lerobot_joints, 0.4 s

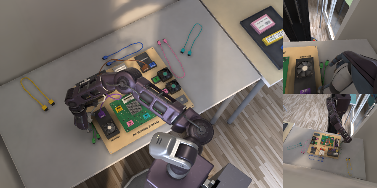R joints 95 4 -136 64 141 -62 -76, 479 -25 108, -6 -45 -89, -46 81 -37, 39, tips 12 4 104, 13 74 105, 5 37 63, -8 34 55, -18 33 50. Torso joints 727. Base. Camera 33 258 1583, 23 -33 -92, -78 -63 3
{"j1.pos": 95.3, "j2.pos": 3.9, "j3.pos": -136.1, "j4.pos": 64.1, "j5.pos": 141.4, "j6.pos": -62.4, "j7.pos": -75.9, "grip.pos": 48, "thumb_x.pos": 12.3, "thumb_y.pos": 4.1, "thumb_z.pos": 104.4, "index_x.pos": 12.8, "index_y.pos": 74.1, "index_z.pos": 105.1, "middle_x.pos": 5.4, "middle_y.pos": 36.5, "middle_z.pos": 62.7, "ring_x.pos": -8.0, "ring_y.pos": 33.8, "ring_z.pos": 55.1, "little_x.pos": -17.7, "little_y.pos": 33.0, "little_z.pos": 49.9, "t1.pos": 727.2, "forward.pos": 0.0, "left.pos": 0.0, "turn_left.pos": 0.0}

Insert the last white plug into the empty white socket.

{"j1.pos": 96.3, "j2.pos": 9.4, "j3.pos": -131.7, "j4.pos": 77.3, "j5.pos": 116.8, "j6.pos": -46.8, "j7.pos": -36.8, "grip.pos": 48, "thumb_x.pos": 12.5, "thumb_y.pos": 3.5, "thumb_z.pos": 104.3, "index_x.pos": 12.9, "index_y.pos": 74.3, "index_z.pos": 105.1, "middle_x.pos": 5.4, "middle_y.pos": 36.5, "middle_z.pos": 62.8, "ring_x.pos": -8.0, "ring_y.pos": 33.7, "ring_z.pos": 54.3, "little_x.pos": -17.4, "little_y.pos": 32.9, "little_z.pos": 49.6, "t1.pos": 728.3, "forward.pos": 0.0, "left.pos": 0.1, "turn_left.pos": 0.0}
